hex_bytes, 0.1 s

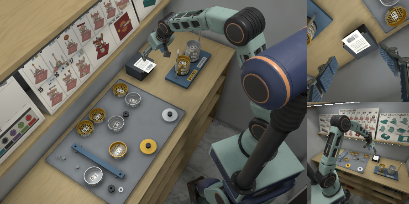R -2 999 1017, -22 91 35, -84 0 -54, 91. Base. Camera 1252, 0 81 59, 100 0 0

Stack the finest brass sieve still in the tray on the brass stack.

8178E78427987D772957F800800800
